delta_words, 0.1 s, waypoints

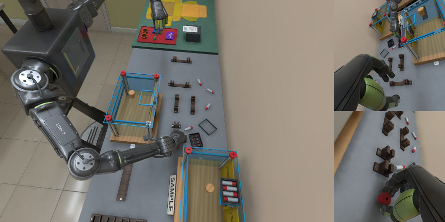R 74 866 363, 19 98 -8, 41 0 91, 20, tips 15 26 124, 24 61 125, 7 61 125, -10 40 60, -21 39 54. L -39 580 915, 3 100 -8, -33 8 94, 34, tips 15 -22 125, 24 -72 125, 7 -71 125, -10 -40 66, -21 -39 60. Base. Camera 892, 2 83 55, 100 -3 0

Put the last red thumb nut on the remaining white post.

R up 42 tipaway 0 close 14t501510498i499494499m499496499r500500499l500500498 L left 1 away 1 ccw 1 open 1t500500500i500500500m500499500r500499499l500500500 B500500500
